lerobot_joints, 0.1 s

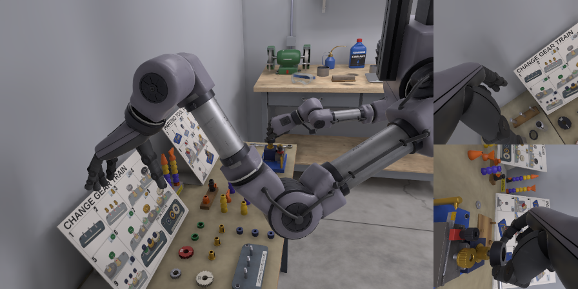R joints -24 39 119 17 -31 -32, 447 -418 123, 56 -42 -71, 68 73 10, 22, tips 15 21 124, 23 71 125, 5 45 63, -12 43 56, -28 40 51. L joints 54 27 96 28 -113 3, 593 425 436, 0 0 -100, -100 0 0, 96, tips 15 12 123, 26 -105 124, 5 -106 125, -16 -106 122, -40 -102 103. Torso joints 649. Base. Camera 272 868 759, 28 -85 -45, -96 -28 -8
{"right_j1.pos": -24.3, "right_j2.pos": 38.9, "right_j3.pos": 118.5, "right_j4.pos": 16.8, "right_j5.pos": -30.9, "right_j6.pos": -32.5, "right_grip.pos": 23, "right_thumb_x.pos": 15.1, "right_thumb_y.pos": 21.5, "right_thumb_z.pos": 124.2, "right_index_x.pos": 22.7, "right_index_y.pos": 71.5, "right_index_z.pos": 125.4, "right_middle_x.pos": 5.0, "right_middle_y.pos": 44.7, "right_middle_z.pos": 62.9, "right_ring_x.pos": -11.8, "right_ring_y.pos": 42.9, "right_ring_z.pos": 55.9, "right_little_x.pos": -27.7, "right_little_y.pos": 40.1, "right_little_z.pos": 51.0, "left_j1.pos": 54.1, "left_j2.pos": 26.9, "left_j3.pos": 96.3, "left_j4.pos": 28.0, "left_j5.pos": -112.7, "left_j6.pos": 3.1, "left_grip.pos": 100, "left_thumb_x.pos": 15.0, "left_thumb_y.pos": 12.0, "left_thumb_z.pos": 123.1, "left_index_x.pos": 25.9, "left_index_y.pos": -105.4, "left_index_z.pos": 124.4, "left_middle_x.pos": 5.0, "left_middle_y.pos": -106.2, "left_middle_z.pos": 125.3, "left_ring_x.pos": -16.1, "left_ring_y.pos": -106.4, "left_ring_z.pos": 121.7, "left_little_x.pos": -39.7, "left_little_y.pos": -102.0, "left_little_z.pos": 103.2, "t1.pos": 649.2, "forward.pos": 0.0, "left.pos": 0.0, "turn_left.pos": 0.0}

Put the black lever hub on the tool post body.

{"right_j1.pos": -24.1, "right_j2.pos": 38.2, "right_j3.pos": 117.9, "right_j4.pos": 17.1, "right_j5.pos": -30.6, "right_j6.pos": -33.6, "right_grip.pos": 7, "right_thumb_x.pos": 18.6, "right_thumb_y.pos": 43.7, "right_thumb_z.pos": 118.1, "right_index_x.pos": 20.7, "right_index_y.pos": 49.7, "right_index_z.pos": 119.2, "right_middle_x.pos": 5.0, "right_middle_y.pos": 44.8, "right_middle_z.pos": 62.8, "right_ring_x.pos": -11.7, "right_ring_y.pos": 43.0, "right_ring_z.pos": 55.9, "right_little_x.pos": -27.6, "right_little_y.pos": 40.2, "right_little_z.pos": 51.0, "left_j1.pos": 54.1, "left_j2.pos": 26.9, "left_j3.pos": 96.3, "left_j4.pos": 28.0, "left_j5.pos": -112.7, "left_j6.pos": 3.1, "left_grip.pos": 100, "left_thumb_x.pos": 15.0, "left_thumb_y.pos": 11.9, "left_thumb_z.pos": 123.1, "left_index_x.pos": 25.9, "left_index_y.pos": -105.4, "left_index_z.pos": 124.4, "left_middle_x.pos": 5.0, "left_middle_y.pos": -106.2, "left_middle_z.pos": 125.3, "left_ring_x.pos": -16.1, "left_ring_y.pos": -106.3, "left_ring_z.pos": 121.7, "left_little_x.pos": -39.7, "left_little_y.pos": -102.0, "left_little_z.pos": 103.2, "t1.pos": 649.3, "forward.pos": 0.1, "left.pos": 0.0, "turn_left.pos": 0.0}
